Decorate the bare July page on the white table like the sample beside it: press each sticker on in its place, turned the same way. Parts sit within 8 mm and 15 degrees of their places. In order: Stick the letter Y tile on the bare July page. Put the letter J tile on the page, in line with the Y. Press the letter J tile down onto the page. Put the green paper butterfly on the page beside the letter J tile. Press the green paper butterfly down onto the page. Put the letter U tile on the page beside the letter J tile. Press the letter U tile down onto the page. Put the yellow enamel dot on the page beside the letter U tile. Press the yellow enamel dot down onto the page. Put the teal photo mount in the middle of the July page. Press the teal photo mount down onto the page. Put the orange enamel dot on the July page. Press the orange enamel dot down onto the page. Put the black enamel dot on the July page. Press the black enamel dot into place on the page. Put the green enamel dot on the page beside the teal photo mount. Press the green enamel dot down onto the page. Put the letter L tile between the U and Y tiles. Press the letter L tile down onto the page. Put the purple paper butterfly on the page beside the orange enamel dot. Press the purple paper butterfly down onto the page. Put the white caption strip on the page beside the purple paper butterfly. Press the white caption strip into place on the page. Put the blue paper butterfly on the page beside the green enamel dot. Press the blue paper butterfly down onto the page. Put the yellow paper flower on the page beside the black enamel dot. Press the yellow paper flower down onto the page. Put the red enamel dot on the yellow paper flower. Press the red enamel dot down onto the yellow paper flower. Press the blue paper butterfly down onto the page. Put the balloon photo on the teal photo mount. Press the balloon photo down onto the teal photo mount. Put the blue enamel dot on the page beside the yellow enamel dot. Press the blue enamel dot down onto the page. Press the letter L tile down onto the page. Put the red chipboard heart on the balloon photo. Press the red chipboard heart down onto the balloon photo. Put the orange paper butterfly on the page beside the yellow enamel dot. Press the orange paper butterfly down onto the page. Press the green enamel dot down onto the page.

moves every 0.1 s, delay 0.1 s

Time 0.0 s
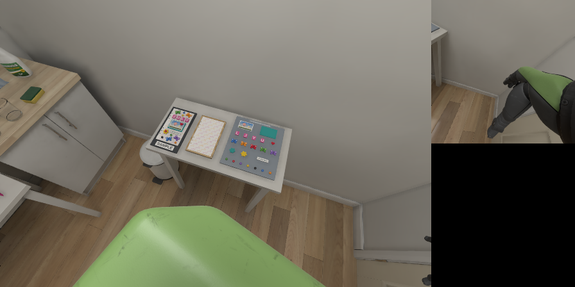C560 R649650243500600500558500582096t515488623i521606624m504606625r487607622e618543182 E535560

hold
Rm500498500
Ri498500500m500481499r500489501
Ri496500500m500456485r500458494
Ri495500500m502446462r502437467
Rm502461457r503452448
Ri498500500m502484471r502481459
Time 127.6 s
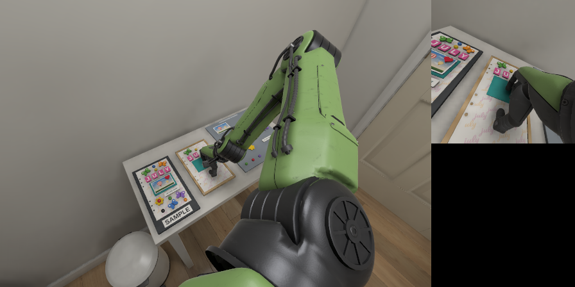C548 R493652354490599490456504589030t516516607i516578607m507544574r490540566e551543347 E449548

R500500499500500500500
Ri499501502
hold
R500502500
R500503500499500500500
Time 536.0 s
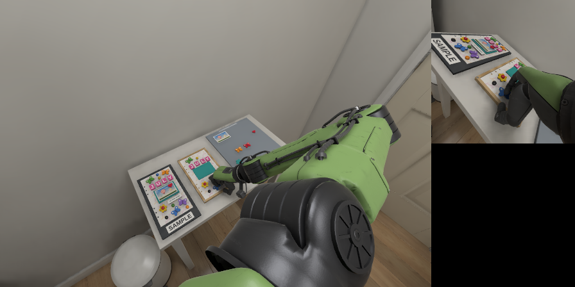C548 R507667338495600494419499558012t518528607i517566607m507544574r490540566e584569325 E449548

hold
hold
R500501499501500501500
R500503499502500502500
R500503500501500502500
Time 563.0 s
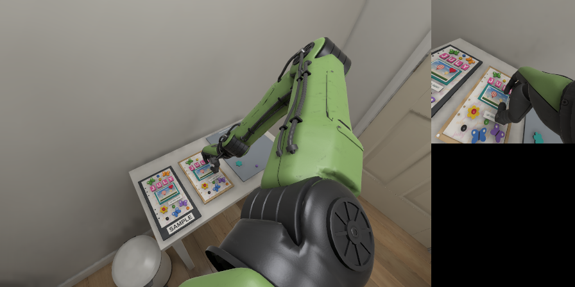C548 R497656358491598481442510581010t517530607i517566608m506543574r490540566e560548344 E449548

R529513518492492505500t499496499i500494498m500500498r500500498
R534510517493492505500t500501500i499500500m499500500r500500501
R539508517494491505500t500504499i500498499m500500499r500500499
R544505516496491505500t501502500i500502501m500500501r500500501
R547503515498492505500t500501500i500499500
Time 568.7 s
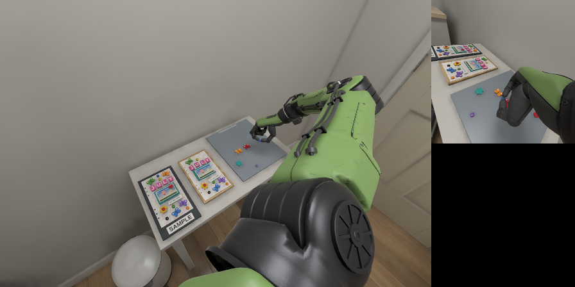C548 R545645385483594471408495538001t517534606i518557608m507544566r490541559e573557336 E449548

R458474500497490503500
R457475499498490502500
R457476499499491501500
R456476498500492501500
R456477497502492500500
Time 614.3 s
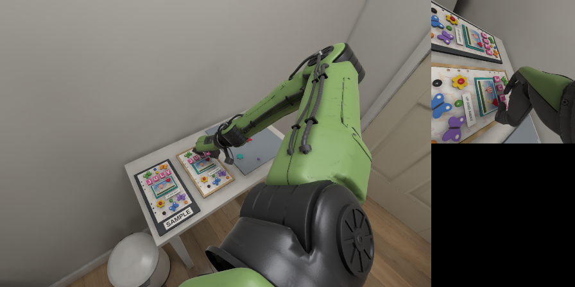C548 R493649366505597525404498527011t517528606i518566608m506543574r490540566e563547342 E449548

R502500498496511503500
R502501498495513503500
R503502498495514503500
R502502498495514503500
R503502498494515504500
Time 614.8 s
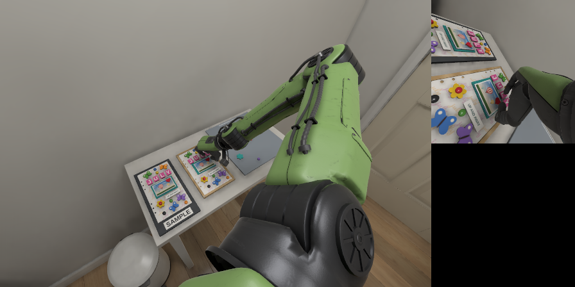C548 R494650365504599515413496549011t517528606i518566608m506543574r490540566e563548342 E449548

R503502498494515504500
R504502497495515504500
R503502497495514504500
R503503497494514504500
R503503498495513504500
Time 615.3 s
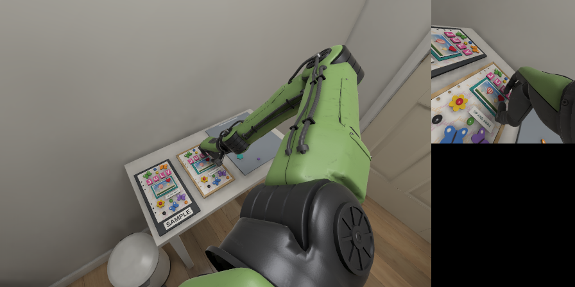C548 R496651363499600504430496572011t517528606i518566608m506543574r490540566e562548343 E449548

R503503498496511503500
R503502499497507502500
R501501499498504501500
R500503500497502501500
R500504500495500501500
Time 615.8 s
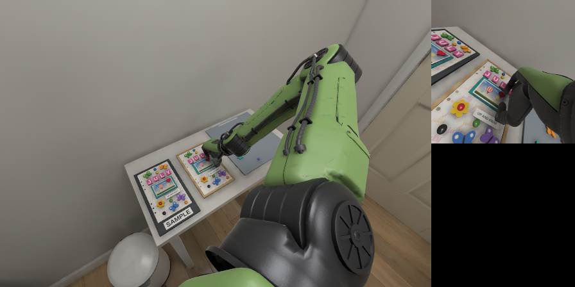C548 R497652363495600498440498580011t517528606i518566608m506543574r490540566e561548343 E449548

R500504500496499500500
R500502500
hold
hold
R499501499499500500500
R499502498498499499500
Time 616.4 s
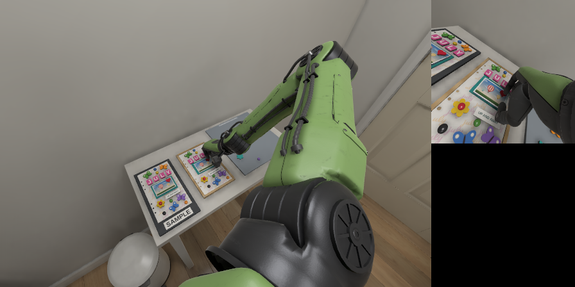C548 R497654363495600495439501580011t517528606i518566608m506543574r490540566e560547344 E449548

R499502499498499498500
R500502500
R500501500499500499500
hold
hold
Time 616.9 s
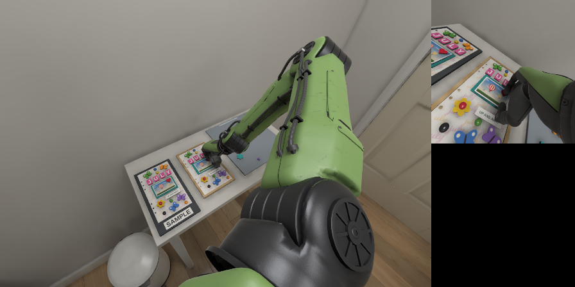C548 R497655362497600492439504579011t517528606i518566608m506543574r490540566e555545346 E449548

R500499499500500500500
R500499499501500501500
R500500500500500500500
R500501500
R500501500
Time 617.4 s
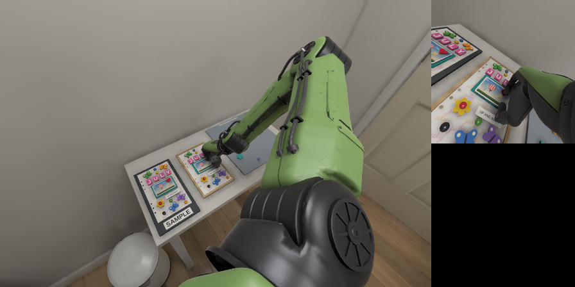C548 R497655362497600492439505579011t517528606i518566608m506543574r490540566e555545345 E449548

hold
hold
R500499500501500501500
R500498500
R500498500501501501500
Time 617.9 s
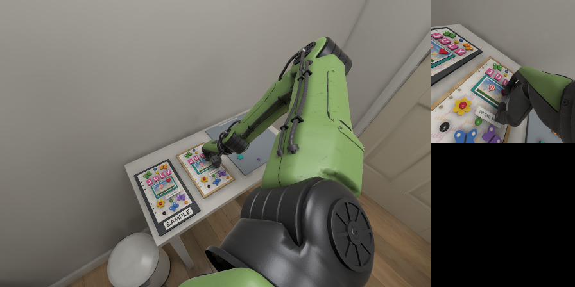C548 R497654362496600492439503579011t517528606i518566608m506543574r490540566e557546345 E449548

hold
R499501499499500499500
R499503500
R500502500499500499500
hold
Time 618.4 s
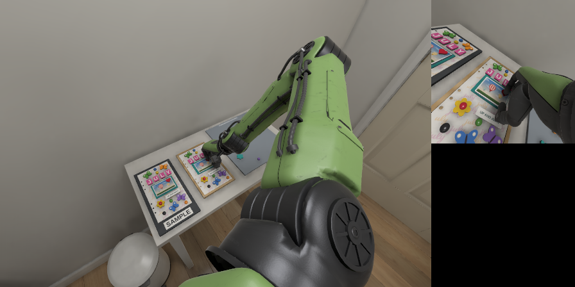C548 R497655362496600492439504579011t517528606i518566607m506543574r490540566e556545345 E449548

R500499500500500500500
R500498500502500501500
hold
hold
R500501500499500500500
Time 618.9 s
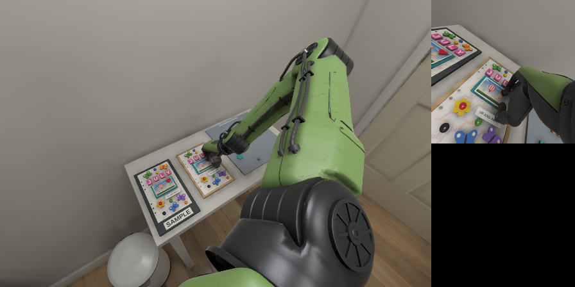C548 R497654362496600493439503579011t517528606i518566608m506543574r490540566e557546345 E449548

R499503500498500499500
hold
hold
R500499499501500501500
R500498499502500501500
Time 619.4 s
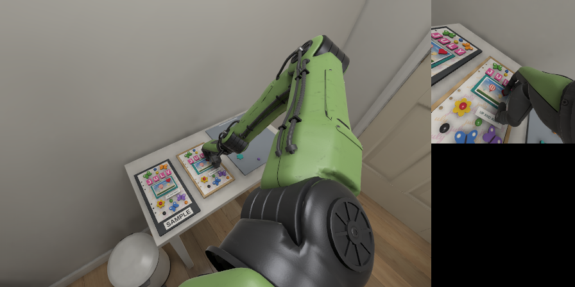C548 R497655362496600492439504579011t517528606i518566608m506543574r490540566e556545345 E449548

R500498500
hold
R500501500499500500500
R500503500498500499500
hold
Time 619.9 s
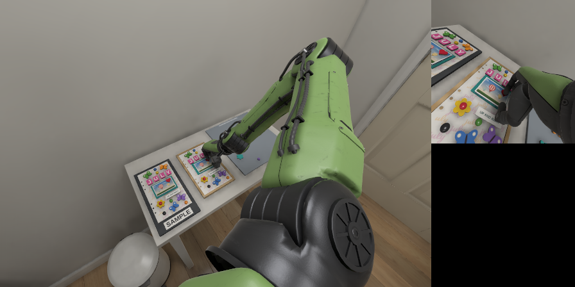C548 R497655362496600492439504579011t517528606i518566608m506543574r490540566e556545345 E449548

hold
R500499500501500501500
R500497500502500502500
R500497500
R499498500
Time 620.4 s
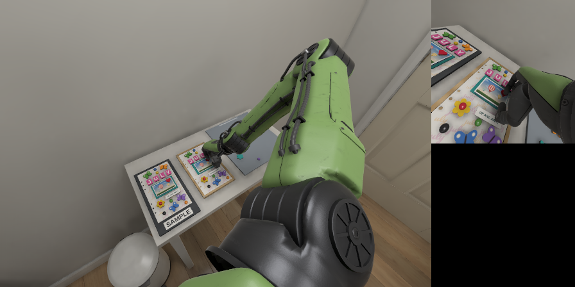C548 R497654362495600493439502579011t517528606i518566608m506543574r490540566e558546344 E449548

R495499506499500498500
R490500511498500497500
R491502508497501497500
R497504502498502497500
R501503499499501498500
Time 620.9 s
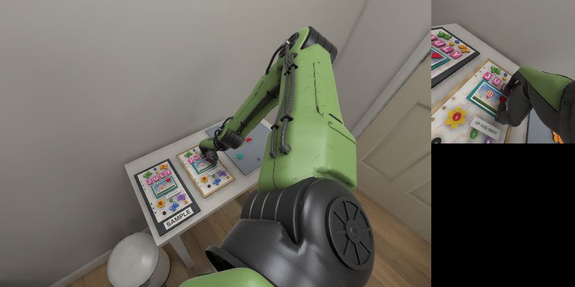C548 R494654365498600490440507580011t517528606i518566608m506543574r490540566e549542347 E449548

R502502499
R501501499
R501500499
hold
R500499499
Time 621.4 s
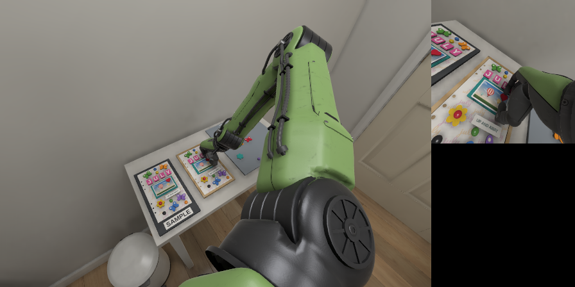C548 R495655364499599490441508580011t517528606i518566608m506543574r490540566e546541348 E449548

hold
hold
R500500500
hold
hold
R501500499
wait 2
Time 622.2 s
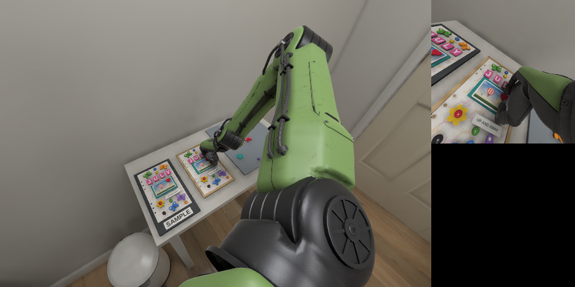C548 R495655364499599490441508580011t517528606i518566608m506543574r490540566e546542348 E449548

hold
R499499501
R498499502
R498497501
R499496500501499501500
R500497500
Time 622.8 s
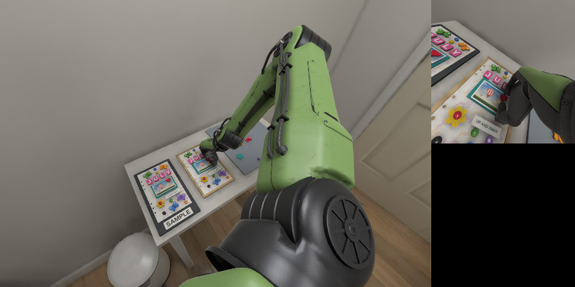C548 R494655365499599490440508580011t517528606i517566608m506543574r490540566e547541348 E449548

hold
hold
hold
R500498500501500501500
R501495500502500502500
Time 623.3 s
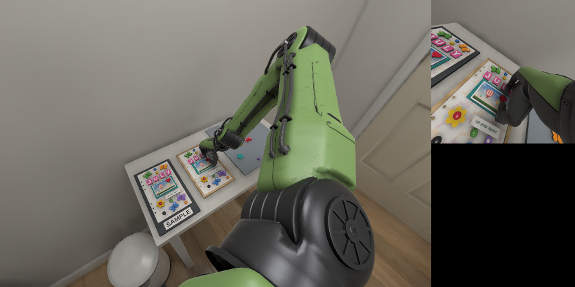C548 R494654365498600491440506580011t517528606i518566608m506543574r490540566e549542347 E449548

R501494500503500503500
R500494499503500503500
R499496499
hold
hold
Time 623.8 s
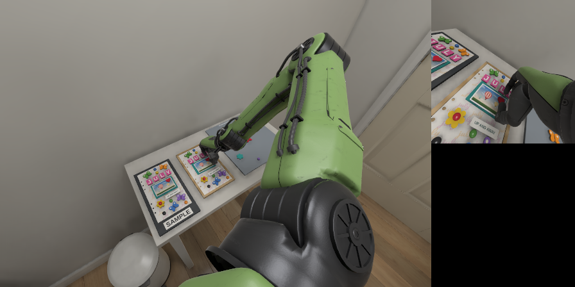C548 R494652365494600495440501580011t517528606i517566608m506543574r490540566e555544346 E449548

R500499500
R501496500e501497500
R501493500e501494500
R500492500e501493500
Re500496500
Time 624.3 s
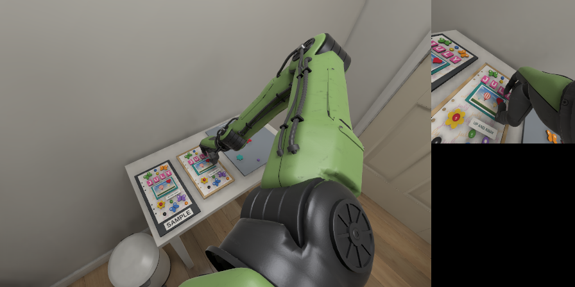C548 R494652365494600495440501580011t517528606i517566608m506543574r490540566e555544345 E449548

hold
hold
hold
R502502502499499501500t500498500i500501500
R505504506497499503500
R509506512494498504500i500501500
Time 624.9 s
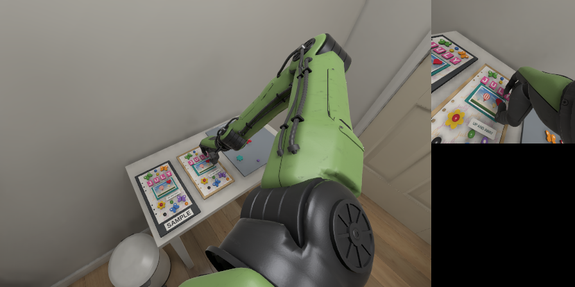C548 R495652365494600494439501579012t517528606i518566608m506543574r490540566e556544345 E449548

R514508516493498505500
R520508520492497506500
R526507521492497507500
R532505522493498508500
R536503521493499508500
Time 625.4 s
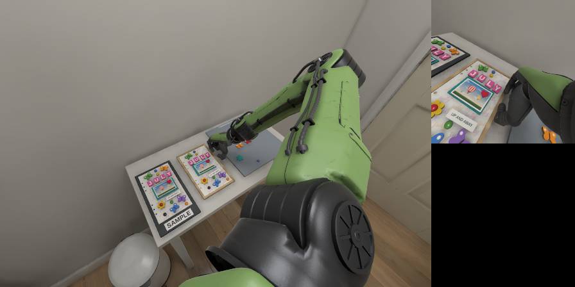C548 R505656375483596479435505576014t517526606i517567608m506543574r490540566e568553340 E449548

R539501520494499507500
R541499519496499506500
R537497516498501505500
R531497512499502503500
R522499508500502501500
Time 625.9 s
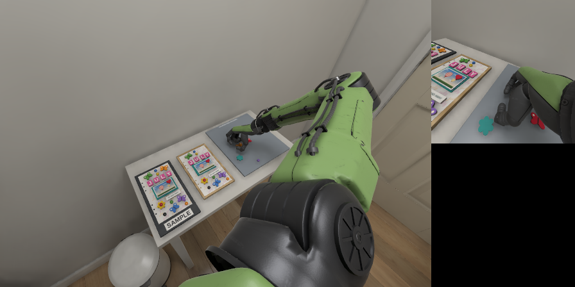C548 R525655385472592472435503576014t517526606i517567608m506543574r490540566e575560334 E449548

R513500505500502500500
R505500503
R501500501
R500500500
hold
R499501501
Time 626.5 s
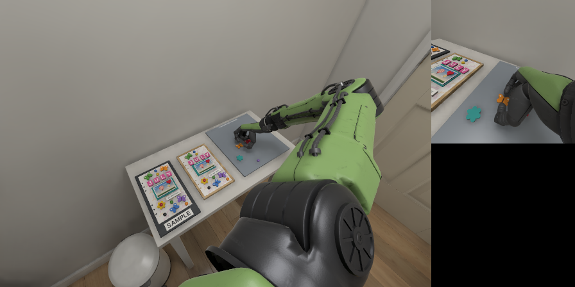C548 R531655387471592473436503577014t517526606i517567608m506543574r490540566e576561334 E449548

R497506504504504496500
R495510506507507493500
R496510503506506494500
R498508501504504496500
R500506500503503498500
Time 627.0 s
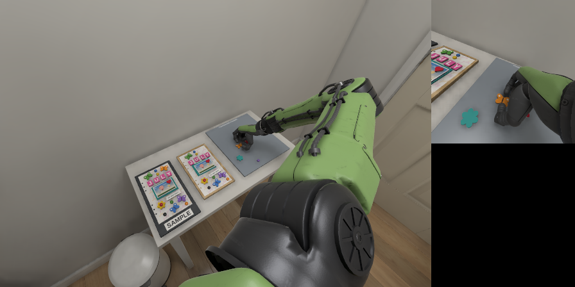C548 R530659389477595482443502582014t517526606i517567608m506543574r490540566e576561334 E449548

R500503500503502499500
R500501500
hold
hold
Rt500504500i500496500
Rt500505500i500495500
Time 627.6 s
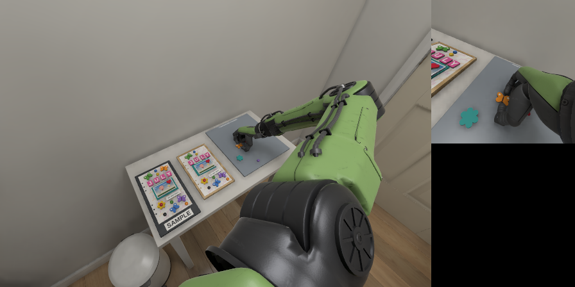C548 R530661389478596485445500583014t517526606i517567608m506543574r490540566e577562333 E449548

Ri500495500
Ri501495500
Rt500502500i501495500
Rt500498500i501495500
Rt500500499i500497498
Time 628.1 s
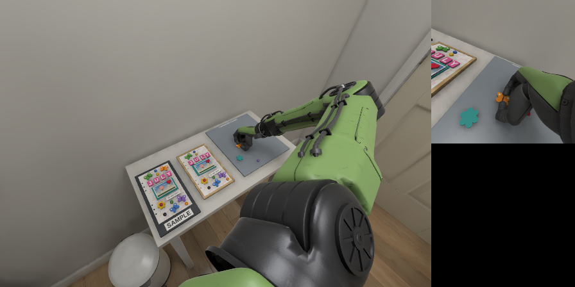C548 R530661389478596485445500583006t517531606i518560609m506543574r490540566e577562333 E449548

Rt501504498i501496497m500500497r500500497
Rt501507497i501494495
R500498499499499500500t500503499i500496498m500500497r500500497
R500496500497498501500m500500497r500500497
R500491501495496504500m500500497
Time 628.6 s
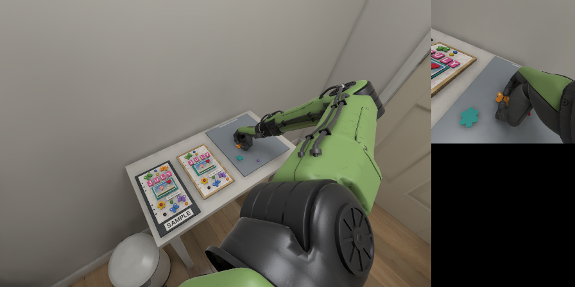C548 R530660389478596485444500583005t518532606i518560608m507543571r490540563e577562333 E449548

R500487501495494505500i501495497m500500497r500500497
R500490500496496503500
Rm500500497r500501497
hold
Rm500500497r500501498
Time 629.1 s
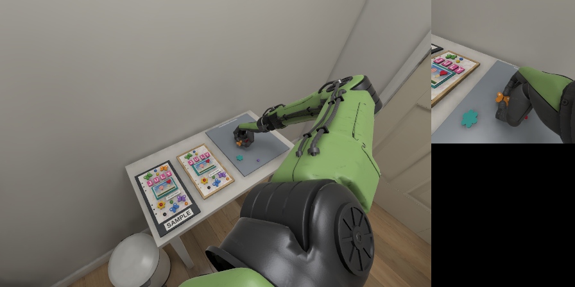C548 R530656389474594476439503579005t518532606i518560608m507543566r490541559e575560334 E449548

R498499500
R492496500500501502500
R484493500499502503500m500501499r500501499
R473490499497504502500
R463488499496507501500
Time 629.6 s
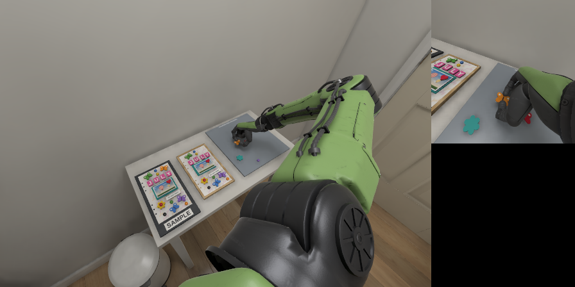C548 R524654389471592475441503580005t518532606i518560608m507544563r490542556e573558336 E449548

R455487497496511500500
R451486495497513500500
R450485493499515498500t499502498m500501500
R453485491501516497500t499503497i501493496
R459487489502515497500t500504497
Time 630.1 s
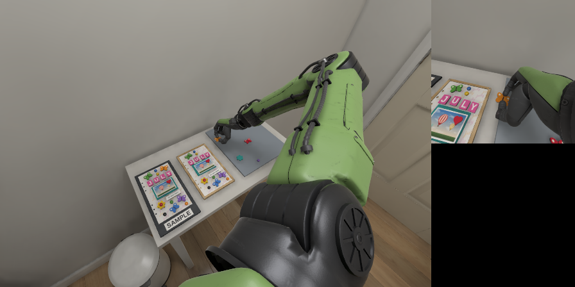C548 R502647387467591477458507590006t518532606i518560608m507545563r490543556e564549342 E449548

R467490490504513498500t500506496i502491495
R478495493504510498500t500507496i502490495
R486497495504507498500t500508495i502489494
R494499497t500506496i502491495
R498499499t499502498i501494497r500501500
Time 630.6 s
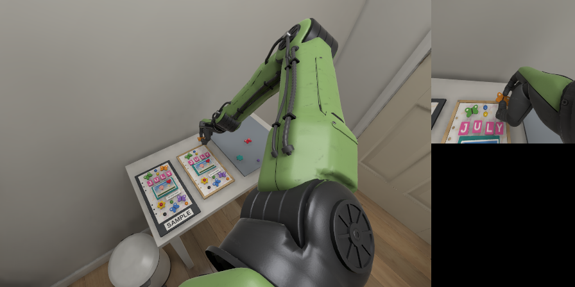C548 R486643383467594490478503598006t518532606i518561608m507545563r490543556e546538348 E449548

Rt499501498i501495497
hold
R500500500
R500505500e499505500
R500513500e499513500
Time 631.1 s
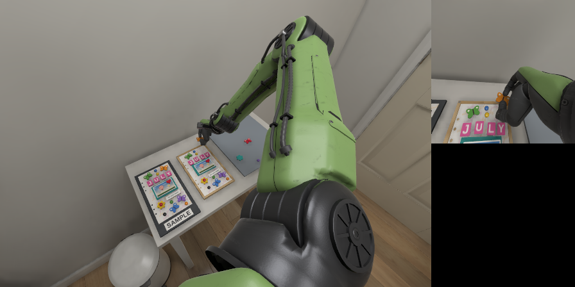C548 R486643383467594491479502598006t518532606i518560608m507545563r490544556e545538348 E449548

R500521500e498519501
R500525500e496522501
R500524500e497522501
R500519500e501521500
R500511500e502513500
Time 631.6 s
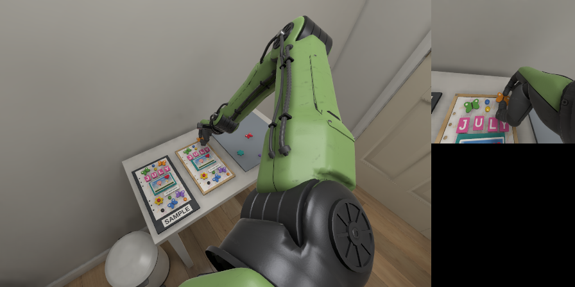C548 R486644383468594490479503598006t518532605i518560608m507545563r490544556e544537348 E449548

hold
hold
hold
hold
hold
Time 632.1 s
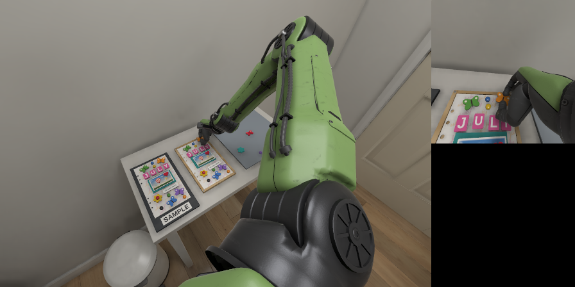C548 R486643383468594491479502598006t518532605i518560608m507545563r490544556e545537348 E449548

R500503500499501499500
R499506500499501498500
R499506500499501498500
R500504500t499501499i501496498
Ri500499500
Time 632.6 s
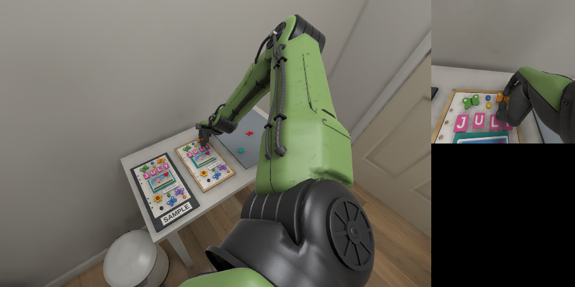C548 R486646383470595490480504598006t518532606i518560608m507545563r490544556e541537349 E449548

Rt500499500i500501500
Rt500497501i499502500
Rt500496502i499503500
Rt500499500i499504500m500499505r500498504
Rm500499506r500499505
